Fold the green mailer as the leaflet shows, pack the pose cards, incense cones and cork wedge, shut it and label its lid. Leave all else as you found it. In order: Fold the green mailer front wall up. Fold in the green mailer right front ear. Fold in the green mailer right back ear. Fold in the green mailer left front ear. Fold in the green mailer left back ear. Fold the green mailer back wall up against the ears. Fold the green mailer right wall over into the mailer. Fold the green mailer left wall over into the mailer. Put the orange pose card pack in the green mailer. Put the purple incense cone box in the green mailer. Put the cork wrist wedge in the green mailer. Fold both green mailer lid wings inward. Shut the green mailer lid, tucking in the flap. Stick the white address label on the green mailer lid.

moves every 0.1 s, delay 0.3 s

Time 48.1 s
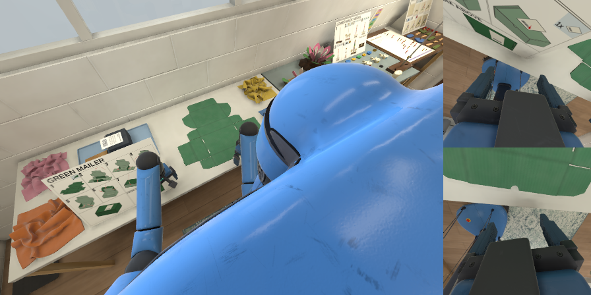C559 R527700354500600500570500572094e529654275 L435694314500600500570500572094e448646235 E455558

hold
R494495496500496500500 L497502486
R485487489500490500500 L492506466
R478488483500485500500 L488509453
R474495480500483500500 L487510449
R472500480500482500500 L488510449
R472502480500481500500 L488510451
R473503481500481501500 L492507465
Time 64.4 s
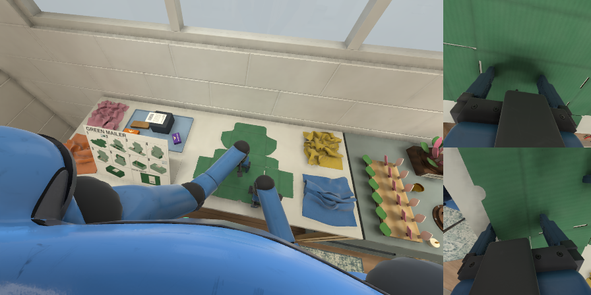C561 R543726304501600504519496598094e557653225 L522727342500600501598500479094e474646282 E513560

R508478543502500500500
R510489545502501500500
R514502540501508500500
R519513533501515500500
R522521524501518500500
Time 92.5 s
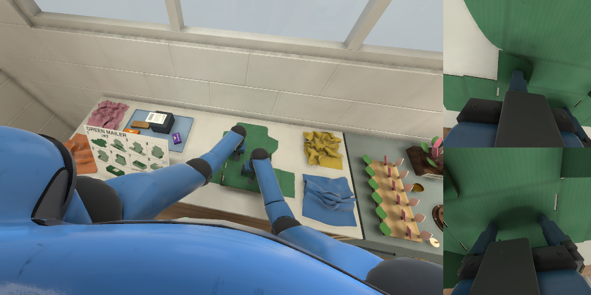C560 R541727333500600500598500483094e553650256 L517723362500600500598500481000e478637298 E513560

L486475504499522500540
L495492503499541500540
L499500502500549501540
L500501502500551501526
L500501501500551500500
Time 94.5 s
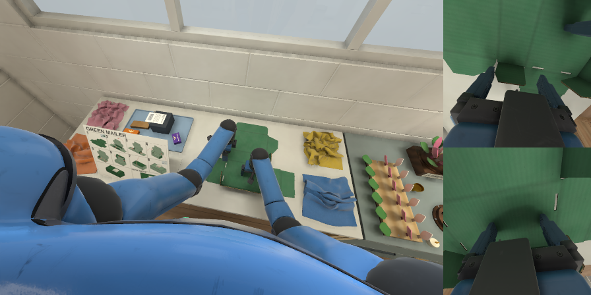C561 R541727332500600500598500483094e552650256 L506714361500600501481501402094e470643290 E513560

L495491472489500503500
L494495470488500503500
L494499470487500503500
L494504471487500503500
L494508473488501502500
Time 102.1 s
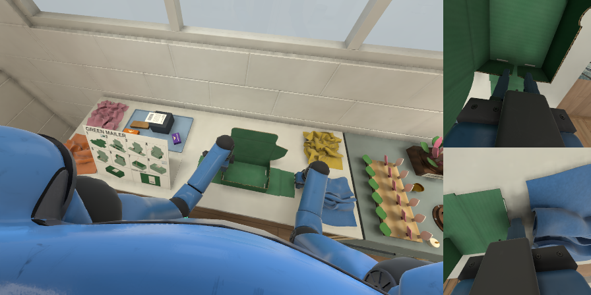C561 R602727318500600500598500481000e566651249 L503710337500600500481500402033e461651270 E513560

R493499501
R494492501500500503500
R494484501501500504500
R492481501501500505500
R489480502501500505500
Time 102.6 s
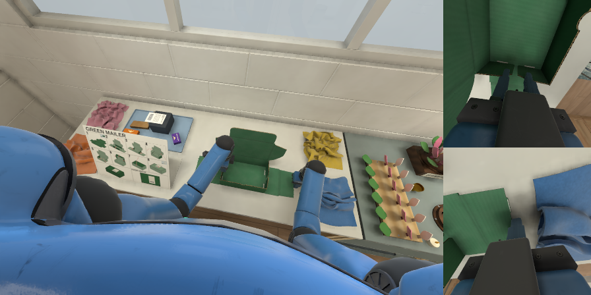C561 R598726319499600500598501481000e565651248 L502710337499600500481500402033e461651269 E513560

R486481504501500505500
R483483504501500505500
R481486505501500505500
R480489504501500505500
R486494502500500504500
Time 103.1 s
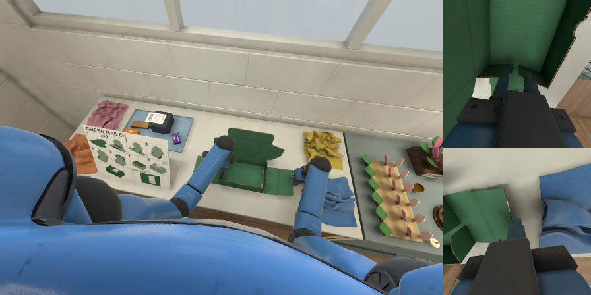C561 R593716319492600502598508481000e564651246 L502710337499600500481499402035e461651269 E513560

hold
hold
hold
hold
R499503501 L499504500500500499494
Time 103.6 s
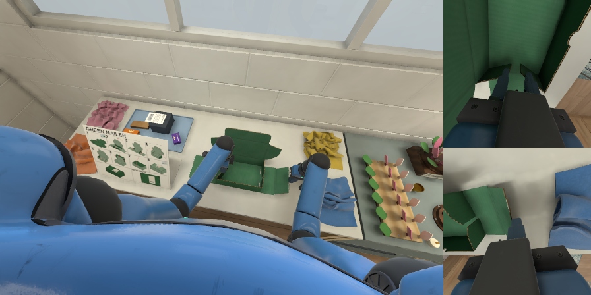C561 R587712321487599503597514481000e563652246 L502711336499600499481499402035e461651269 E513560

R499504501 L498504500
R498505501 L495504500499500500500
R497505501 L493504501
L491504501
R497502501 L490504501499500500500
L488505501
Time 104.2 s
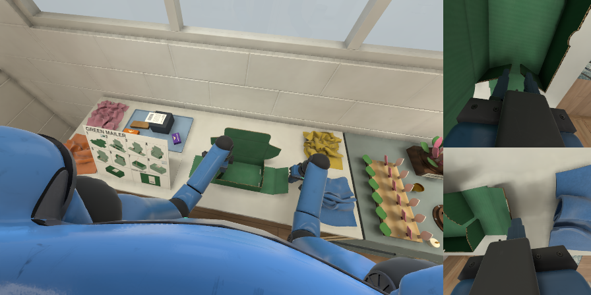C561 R587714321486599503597514481000e563652246 L501711337499600498481498402029e460651269 E513560

R498501500 L488506501498500500500
R498501500 L488507501
L489508501
R499500501 L492508500499500501500
hold
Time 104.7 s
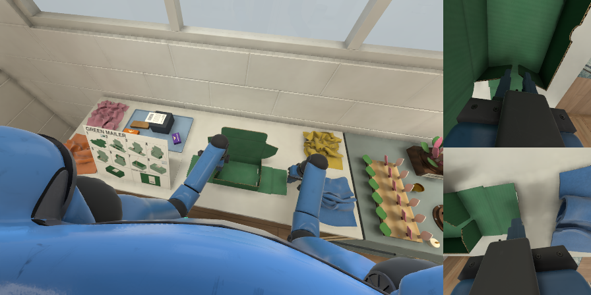C561 R586714321486599503597514482000e563652246 L496711338500600497481497402027e459652269 E513560

hold
hold
hold
hold
R499500500
R499499500
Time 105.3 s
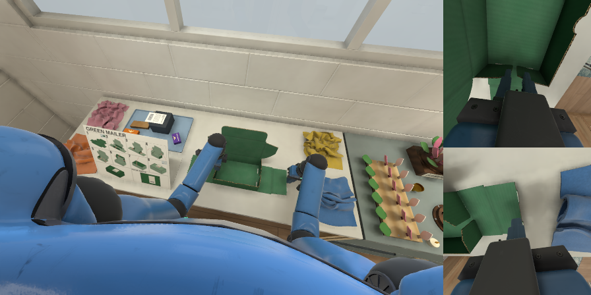C561 R586714321486599503597514481000e563652246 L494711338499600497481497402026e459652269 E513560

hold
hold
hold
R508504500500499498500 L495509500
R515509499499499496500 L492509500
R513514499499499495500 L491509500
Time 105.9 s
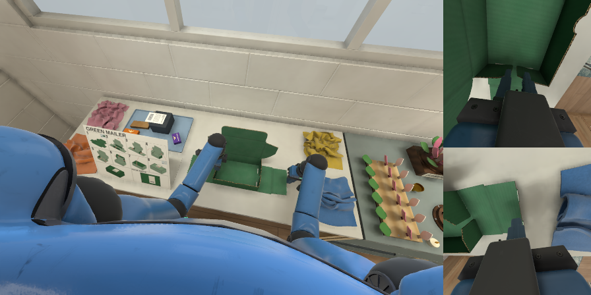C561 R586714321486599503597514481000e563652246 L494711338499600497481497402026e459652269 E513560

R509519500499499494500 L490509501
R504521500499500495500 L490509501
R501519501499500496500 L490510501
R499514501 L491509501
R499509502 L493509501
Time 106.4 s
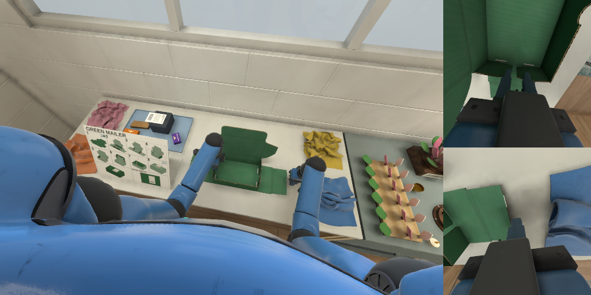C561 R591723320495600501598505483000e563651247 L490711339499600496481496402026e458652268 E513560

R499505502 L496508500
hold
hold
hold
L502507499
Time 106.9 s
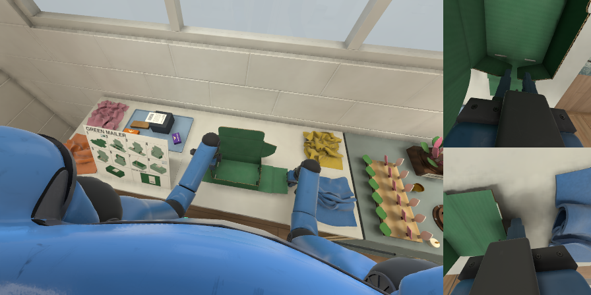C561 R591727320497600501598504483000e563651248 L488711339499600496481496402027e457652268 E513560

L505507499
L507507498
L507507498
L507508498
L507508498
hold
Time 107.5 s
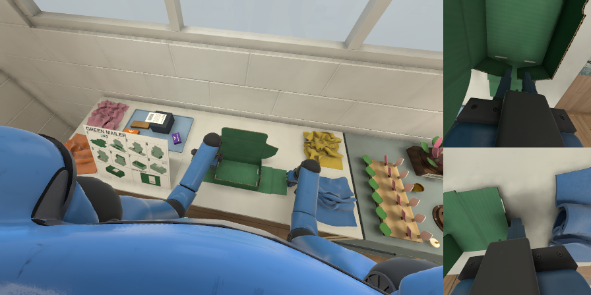C561 R591727320497600501598504483000e564651247 L490711339499600496481496402026e458652268 E513560

hold
hold
hold
R495500502
R490500504
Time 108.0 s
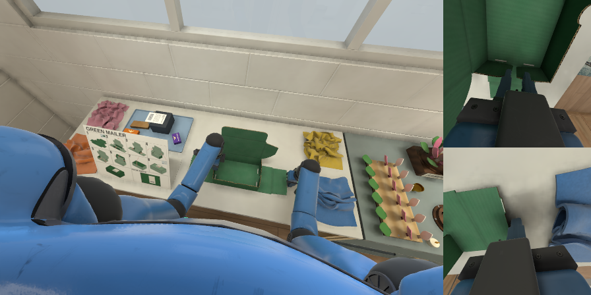C561 R591727320497600501598504483000e563651247 L492711338499600497481496402026e458652269 E513560

R491498503
R495495502
R494491502500500502500
R493487502500500503500
R491485503500500503500
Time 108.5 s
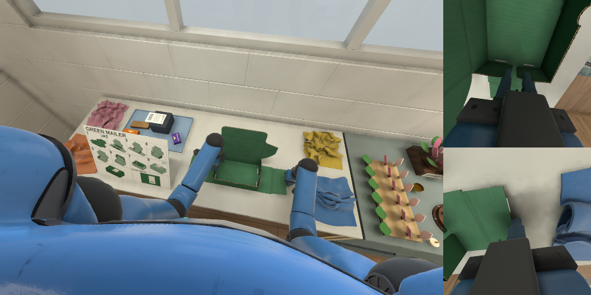C561 R588725321497600501598503483000e562652247 L492711339499600497481497402026e458652269 E513560

R488485503500500503500
R485485504501500504500
R482485504501500505500
R479488505501500505500
R478492505501500505500
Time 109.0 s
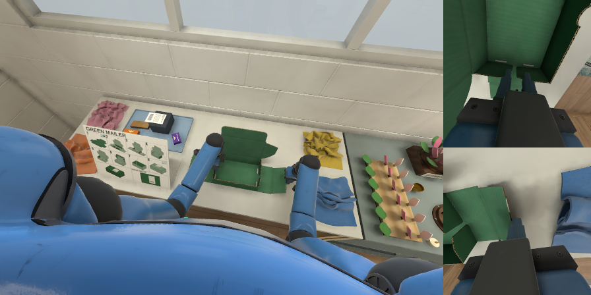C560 R584717322492600502598508483000e562652246 L492711339499600497481497402026e458652269 E513560

R485496504
hold
R498501501
hold
R501501501
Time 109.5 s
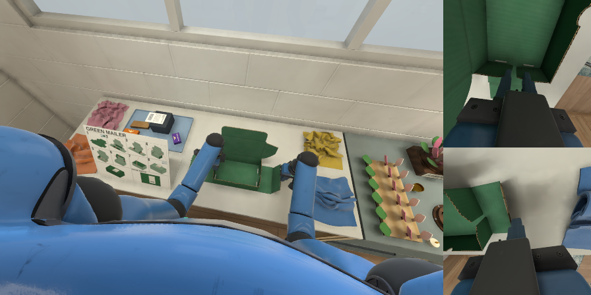C560 R576712323487599503598514483000e561652245 L492711339499600497481497402026e458652269 E513560

R512498498500500501500
R524497495500500502500
R528512494
R525530496
R514536499500500501500
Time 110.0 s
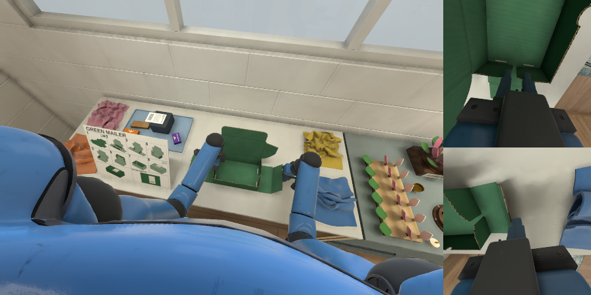C561 R582711321485599504597516483000e562652245 L492711338499600497481497402026e458652269 E513560

R501532501500500502500 L499510499
R493517502500500502500
R490501503501500503500
R489490503501500504500
R486485504501500505525
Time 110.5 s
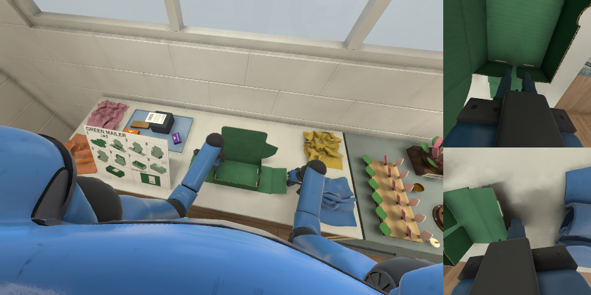C561 R587726320481598503597519483000e565651248 L492711338499600497481497402026e458652269 E513560

R480483505502501504500
R474482506504501503540
R472480506506501503540
R473480506507502502540
R474479506507502502540
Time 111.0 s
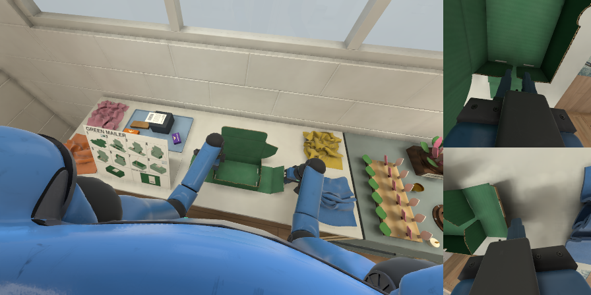C561 R576716322474596509595527483016e562652245 L492711339499600497481497402026e458652269 E513560

R475478506506502502530
R473481506506502502500
R471486507507502503500
R469493507505501504500
R468500508503501504500
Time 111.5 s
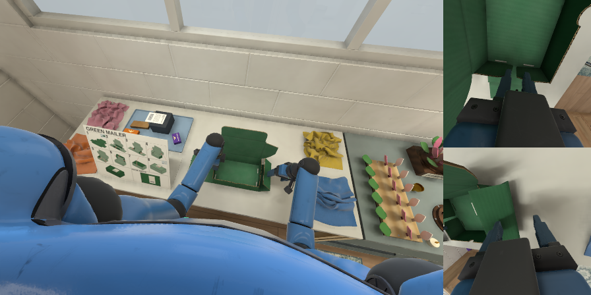C560 R564706325472594521593532483068e558653236 L492711339499600497481497402026e458652269 E513560

R469508508502500503500
R472513507
R482510504
hold
hold
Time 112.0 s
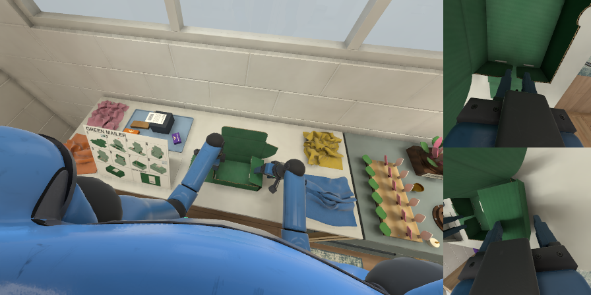C560 R547707328468591528591538484068e556653233 L492711339499600497481497402026e458652269 E513560

hold
hold
R495510506502501495488
R491518509505503490477
R496519509507503488500
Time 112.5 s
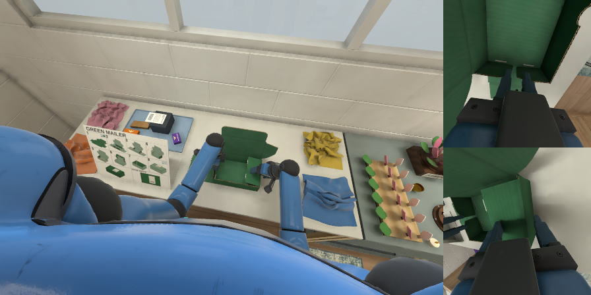C561 R545708328468591528591537484068e556653233 L492711339499600497481497402026e458652269 E513560

R504518508508503486468
R507518507508503484500
R505520508509501485490
R503521508508501486491
R505517507506501487463
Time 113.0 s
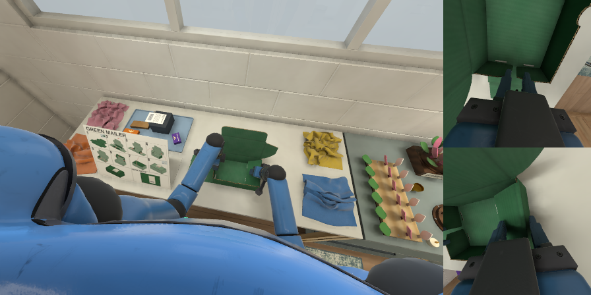C560 R546717332495590542597514482037e556653229 L492711339499600497481497402026e458652269 E513560

R506509504504500492500
R507504502501500497500
R507501501
R507501500
R505500500
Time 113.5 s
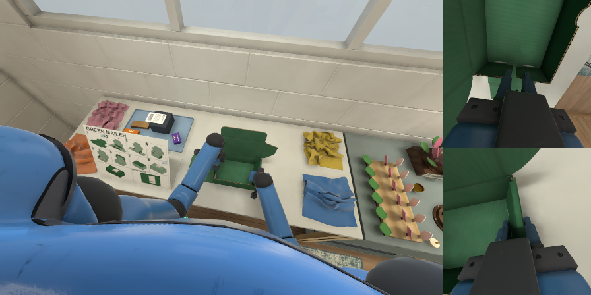C560 R548722334507586550599501483025e557653228 L492711339499600497481497402026e458652269 E513560

R503499501
R502498501
R502497501
R501496501
R501496501
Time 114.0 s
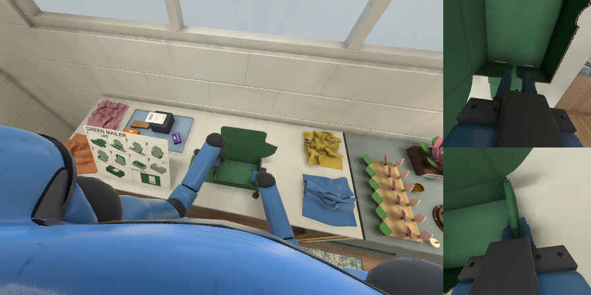C561 R550722333508586550599501483014e557653227 L492711338499600497481497402026e459652269 E513560

hold
hold
R502504503502500498506
R503509505505500496500
R503511506507500494500
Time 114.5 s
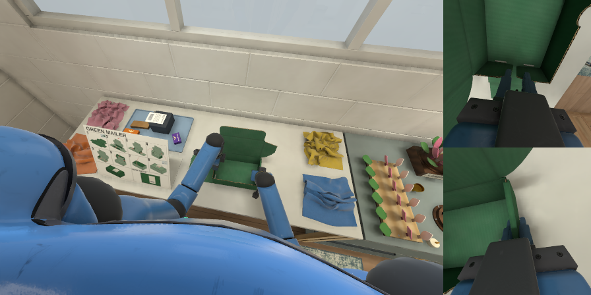C561 R550721333510586550599499483013e557653227 L492711338499600497481497402026e458652269 E513560

R505514505506501492500
R504515504503502493506
R504514503502502495506
R503514503501502496500
hold
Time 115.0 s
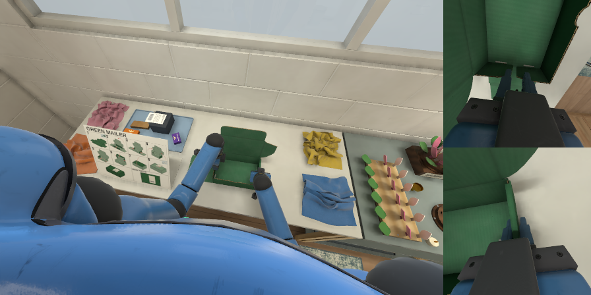C560 R550723336513581557599494485015e557653228 L492711340499600498481498402026e459652270 E513560

R503513503
hold
hold
R503513503501502497510 L497497500500494500533
R503514503501502497506 L496486501502488500500
L498484502502484499500
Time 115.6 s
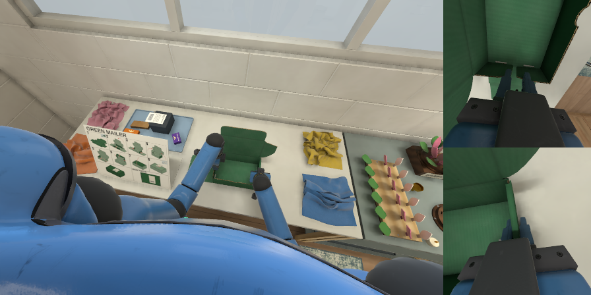C560 R550723336514581556599494485015e557653228 L492711339499600497481497402026e458652270 E513560

L501490502501483499525
L502496502500483500500
L502498503499482500500
R502512504 L501498503499482500489
R502512504503502498496 L501499502500483500483
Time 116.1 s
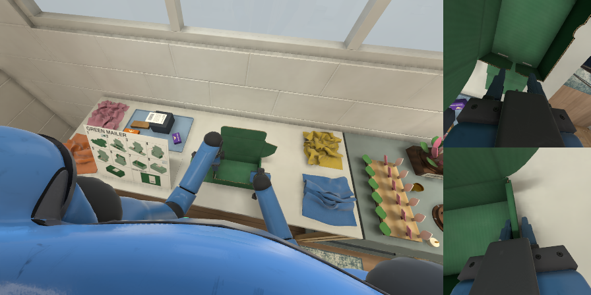C560 R551723335515582555599493485021e557653228 L491705338500600501510501400059e457652267 E513560

R502510504 L501500502500483500500
R502509504503502498496 L500500502499483500494
R502508504 L499501503499482500500
L497502502500482500493
R501505502503501499500 L496503502500483500500
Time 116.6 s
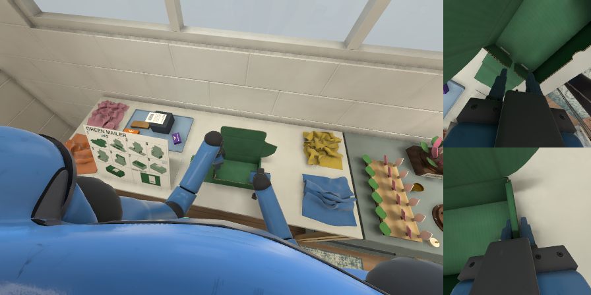C560 R550723335515582555599493485017e557653228 L492703338500600500542500409036e457652267 E513560

R501501500503500501496 L495503502500483500494
R511501498 L493504503500483500500
R521501497502500499500 L490506502500483500494
R527502495 L487508501500482500500
R528502495 L485509502500482500494
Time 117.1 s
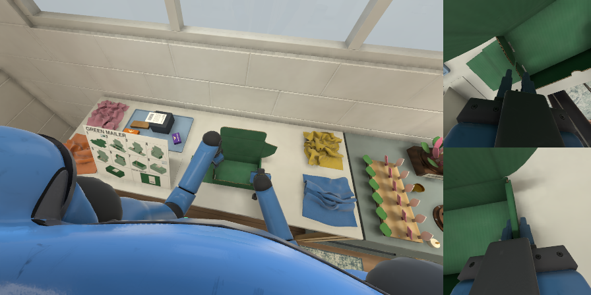C561 R552722333513582556599495485016e557653224 L489704338500600500570500429023e457652265 E513560

R527502495 L483511503500483500500
R527502496 L482512503500483500497
R527502496 L481512503500483501500
R525502496 L481511503500483501493
R516502497 L482511504500482500500
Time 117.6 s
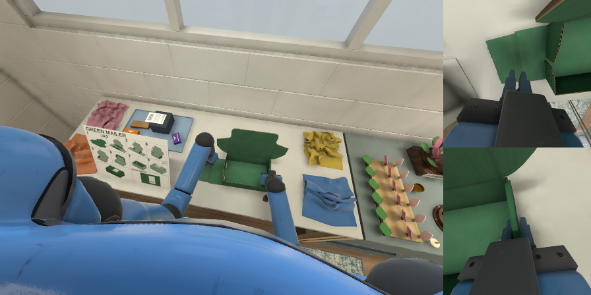C561 R567722331513582556599495485015e556653222 L479711339500600500592500460006e455653264 E513560

R506503499 L483512503500484500500
R502506500 L490512502500490500500
R501509500 L497512500
R501509499 L500508501
L501503501
